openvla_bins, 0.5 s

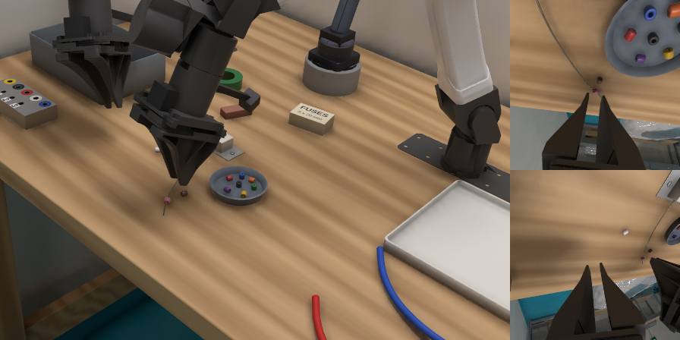R -205 -101 1002, 7 99 12, 96 -3 -27, 14. L -97 5 910, -41 88 25, 65 47 -59, 17. Camera 556, 9 -83 -56

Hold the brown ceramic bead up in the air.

128 128 128 128 128 128 48 129 142 139 130 132 128 57
